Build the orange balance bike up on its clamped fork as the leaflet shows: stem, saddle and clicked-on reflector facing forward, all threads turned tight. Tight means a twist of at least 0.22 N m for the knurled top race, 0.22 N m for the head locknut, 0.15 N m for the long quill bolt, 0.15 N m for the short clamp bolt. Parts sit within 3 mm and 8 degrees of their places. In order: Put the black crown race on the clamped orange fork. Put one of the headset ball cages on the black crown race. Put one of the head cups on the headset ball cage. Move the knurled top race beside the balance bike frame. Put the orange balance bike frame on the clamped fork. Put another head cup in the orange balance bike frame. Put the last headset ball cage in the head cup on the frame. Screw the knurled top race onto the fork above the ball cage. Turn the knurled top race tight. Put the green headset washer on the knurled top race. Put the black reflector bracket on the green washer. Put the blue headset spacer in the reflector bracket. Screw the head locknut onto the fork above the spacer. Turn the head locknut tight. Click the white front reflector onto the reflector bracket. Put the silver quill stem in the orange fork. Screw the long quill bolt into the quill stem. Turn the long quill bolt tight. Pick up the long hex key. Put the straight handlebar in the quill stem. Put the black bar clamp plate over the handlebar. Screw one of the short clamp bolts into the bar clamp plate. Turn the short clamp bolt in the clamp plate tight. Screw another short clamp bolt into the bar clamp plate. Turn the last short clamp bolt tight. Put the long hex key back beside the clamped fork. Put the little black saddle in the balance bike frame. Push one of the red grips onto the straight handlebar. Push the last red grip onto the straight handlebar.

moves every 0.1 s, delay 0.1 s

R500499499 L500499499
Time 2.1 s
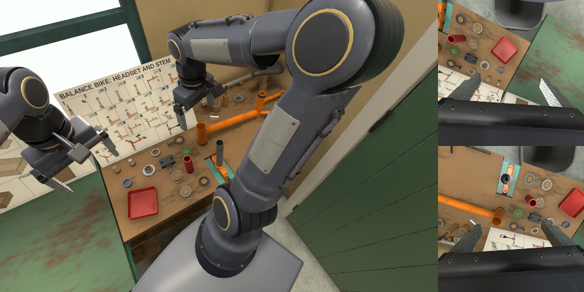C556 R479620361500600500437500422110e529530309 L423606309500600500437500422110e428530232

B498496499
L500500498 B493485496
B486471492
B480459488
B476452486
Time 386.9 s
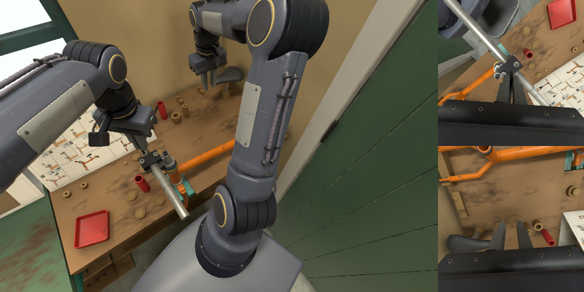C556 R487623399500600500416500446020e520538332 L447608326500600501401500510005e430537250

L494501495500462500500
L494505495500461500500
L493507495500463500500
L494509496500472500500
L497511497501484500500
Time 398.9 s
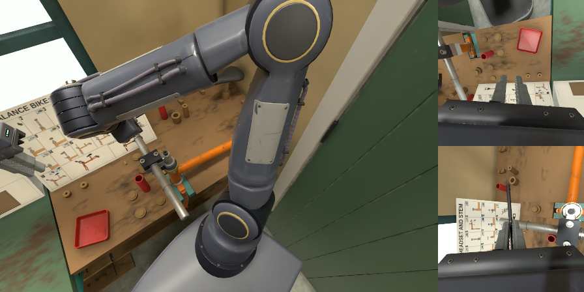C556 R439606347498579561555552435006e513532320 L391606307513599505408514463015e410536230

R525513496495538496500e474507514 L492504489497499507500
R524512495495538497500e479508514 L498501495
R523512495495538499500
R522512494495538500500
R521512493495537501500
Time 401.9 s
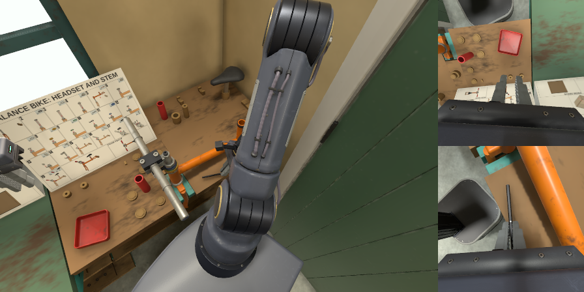C556 R499675341459591491479500598006e527545340 L386609301500600500408500461015e411535228

R500499499
hold
hold
R499500504
R499500510
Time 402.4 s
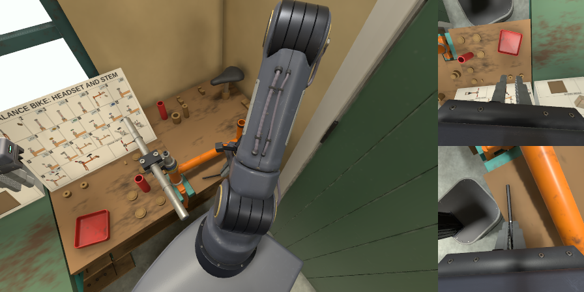C556 R499677341459591491479500598006e528546341 L387609301500600500408500461015e411535228

R499500511
R499500509
hold
R500499501
hold
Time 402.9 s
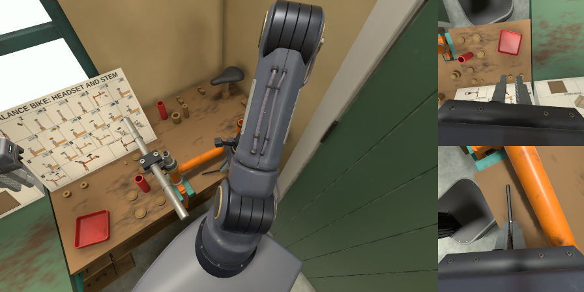C556 R499677346459591491479500598006e526546342 L387609301500600500408500461015e411535228

hold
R500501499
R500503499
R501504499
R501504499
R500503499
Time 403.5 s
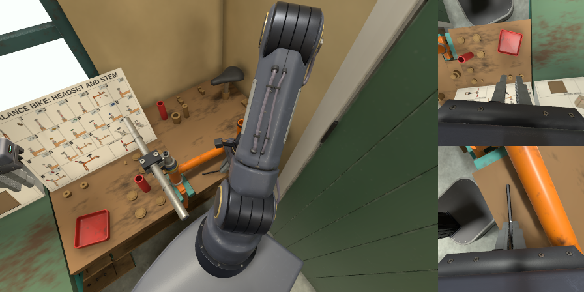C556 R499679346459591491479500598006e526548344 L387609301500600500408500461015e412535228

hold
R500500499
hold
hold
R500499499500500500510
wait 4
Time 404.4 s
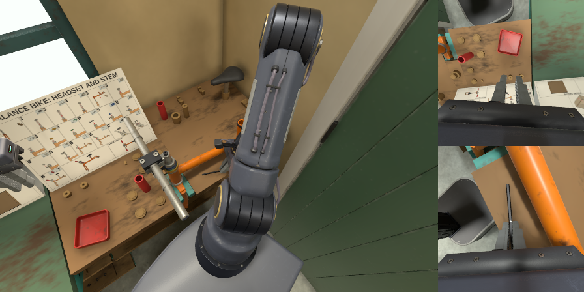C556 R499680346459591491479500598010e527549345 L387609301500600500408500461015e411535228

hold
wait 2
R501487499
R501473499501500499500
R500458500501499497500
R500448502502498494500
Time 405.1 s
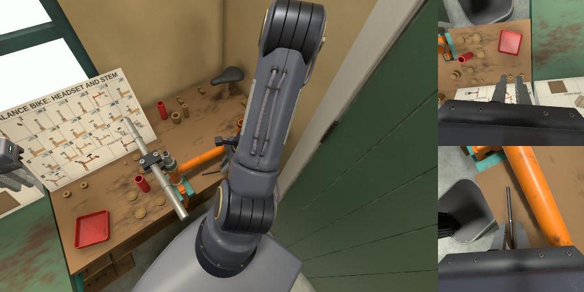C556 R499674346459591491479500598016e525543339 L387609301500600500408500461015e411535228

R501442504502497492500
R502441506502496490540
R503444518503495487540
R503452532505495485540
R501469547505495484540
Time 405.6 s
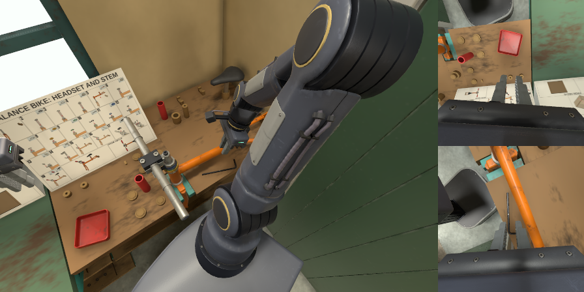C556 R499645351475597493472499596016e531530305 L386608301500600500408500461015e411535229

R499482558506494483540
R499494561506494484540
R499497563506494484535
R498499564507494484500
R498499564507494485500
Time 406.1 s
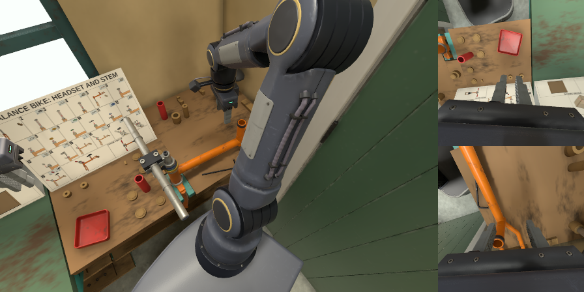C556 R500636377502600501464499593056e523532319 L386609301500600500408500461015e412535228

R498499563508494485500e473520540
R498499564508494485500
R498499564509494485500
R498499565509494485500
R498501563509494485500
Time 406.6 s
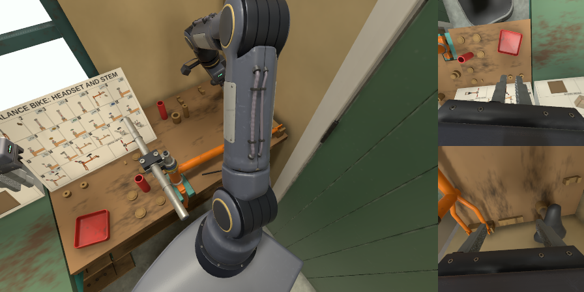C556 R499635415531594517453500588090e508543341 L387608301500600500408500461015e412535228

R498508558509494486500
R499523542508494488500
R500537526506495490500
R503535514504497494500
R504525507503498497500
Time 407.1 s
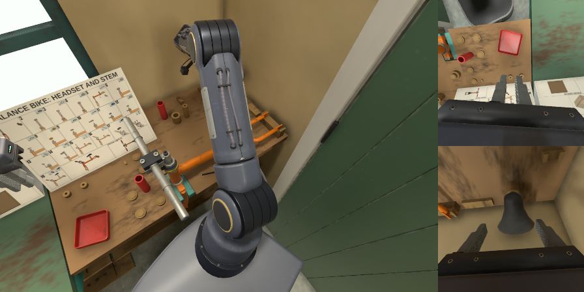C556 R498644441550581532445500584090e493561356 L387608301500600500408500461015e412535228

R504513502
hold
R501500499
hold
hold
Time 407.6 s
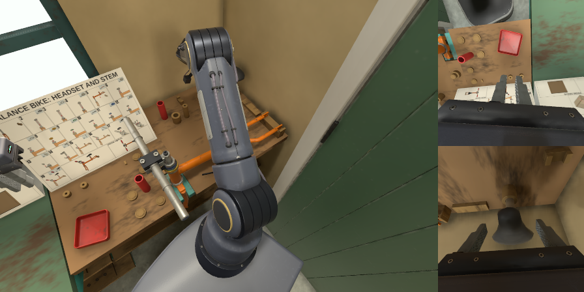C556 R500651443551578535444500583090e490565358 L387608301500600500408500461015e412535228

hold
R504505501
R508511504
R510514506
R509513506
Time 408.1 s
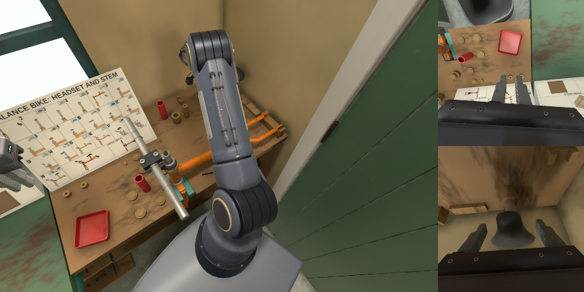C556 R501654444551578535444500583090e491567359 L387608301500600500408500461015e412535228

R509513504
R508510503
R504504502
hold
hold
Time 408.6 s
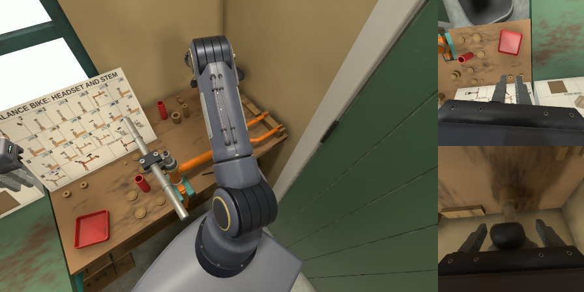C556 R505660447551578535444500583090e491571362 L387608301500600500408500461015e412535228

R500499498499501500460
R500499498499501500460
R501499498500500500460
R500498499501500500461
R500498499
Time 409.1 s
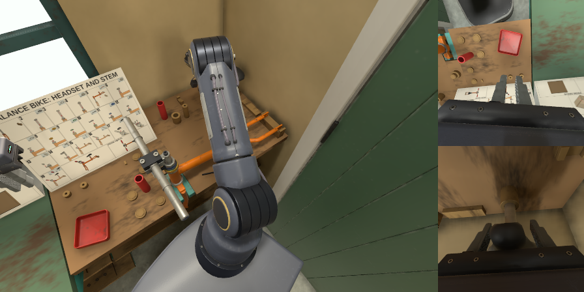C556 R505660447551579534444500583062e492572362 L387608301500600500408500461015e412535228

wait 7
R499498499
hold
hold
R500487499
R500476498
R500469498e509485494
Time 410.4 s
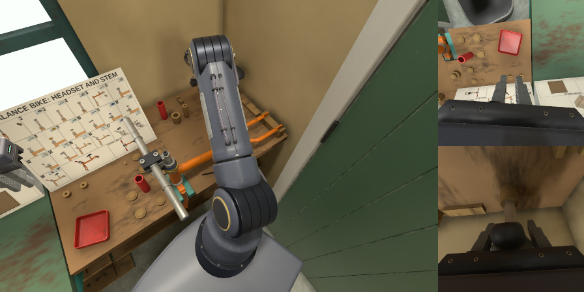C556 R505658447552579534444501583060e491571362 L387608301500600500408500461015e412535227

R500467495e509483492
R503468480
R505472464
R508471454
R509471450
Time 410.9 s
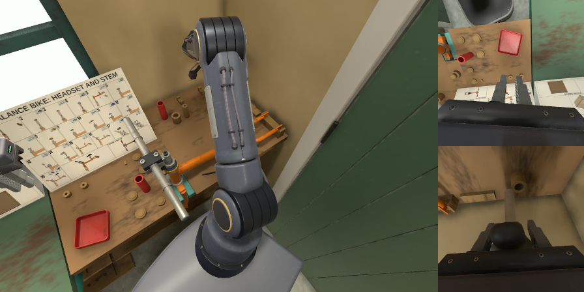C556 R506642437551579535444500583060e496557354 L387608301500600500408500461015e412535227

R509472448500500499500
R509473448
R509473448
R509473448
R509473447500500499500
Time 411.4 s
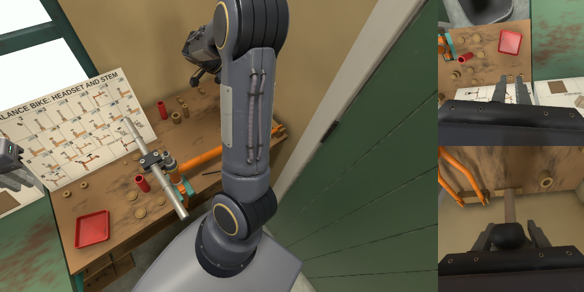C556 R511627410551578535444500583060e507538333 L387608301500600500408500461015e412535228

R509474448
R510474447501501498500
R509476448
R508481452
R508488459500500499500
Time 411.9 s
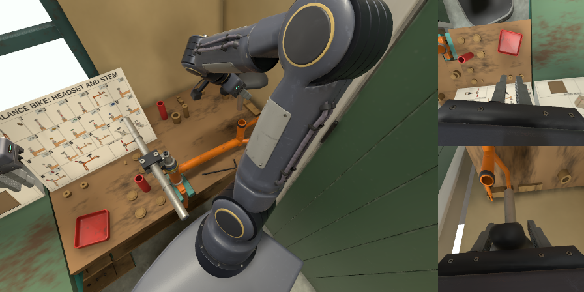C556 R515615383552577536444499583060e527531312 L387608301500600500408500461015e412535228

R505500473
R502510486
R500509495
hold
hold
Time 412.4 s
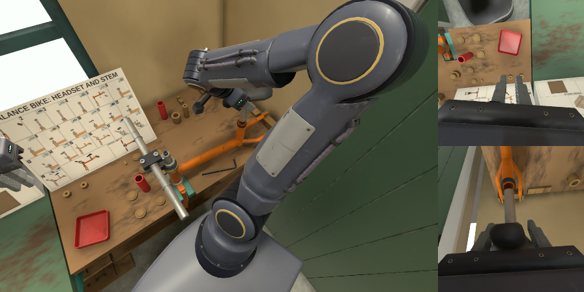C556 R517617374553577536444500583060e535531306 L386609301500600500408500461015e412535228

hold
hold
R500499499
R500501499500500500500
R500503499500500501500
R500504500499500501500
